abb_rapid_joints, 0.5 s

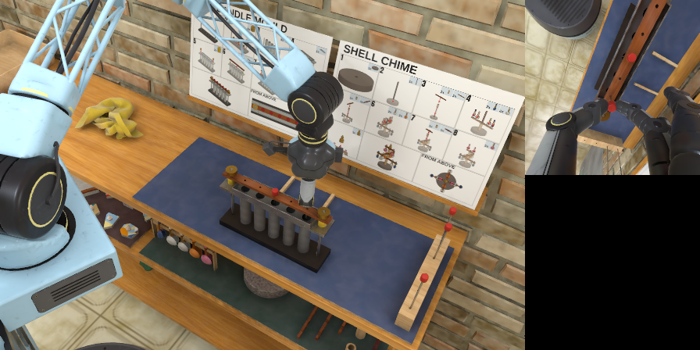R joints -41 59 -72 120 -106 -61 64, 636 -102 231, 6 3 -100, 70 71 7, 9, tips 0 -18 175, 30 95 177, 0 14 177, -30 95 176. Torso joints 594. Camera 79 -702 1078, 42 58 -70, 82 -57 1
MoveAbsJ [-41.2,58.7,-72.2,119.9,-106.3,-61.4,63.8], vmax, fine, tool0;
g_MoveTo 8.7;
Set_thumb [0.0,-18.4,175.0];
Set_index [30.3,94.6,176.6];
Set_middle [0.0,13.5,177.5];
Set_ring [-30.3,94.8,176.3];
Set_torso [594.1];

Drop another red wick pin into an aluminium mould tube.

MoveAbsJ [-40.0,60.3,-69.5,120.3,-103.1,-59.5,61.9], vmax, fine, tool0;
g_MoveTo 0.0;
Set_thumb [0.0,2.9,165.4];
Set_index [30.3,94.5,176.7];
Set_middle [0.0,-19.5,159.5];
Set_ring [-30.3,94.5,175.8];
